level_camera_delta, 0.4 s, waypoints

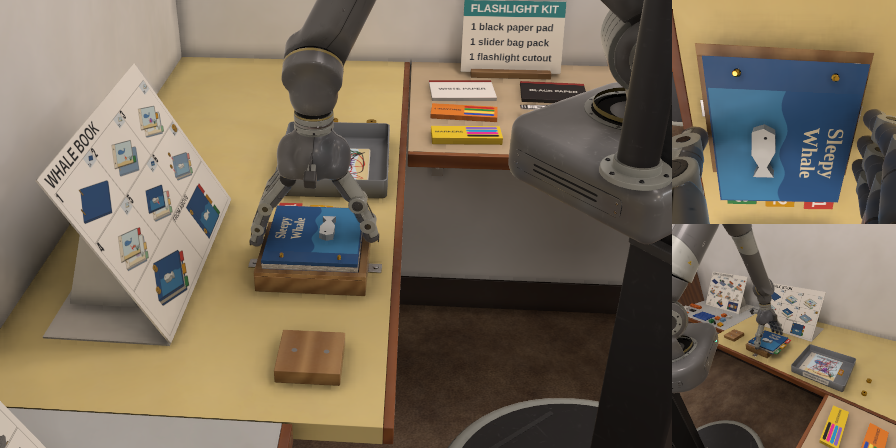R -42 738 1203, -2 100 0, -100 -2 9, 152, tips 0 -92 176, 30 90 178, 0 90 179, -30 90 178. Base. Camera 804, -1 52 85, 100 1 0

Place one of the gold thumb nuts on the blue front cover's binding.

R500466500500500500500t500500500i500501500m500500499r500500500 B500500500
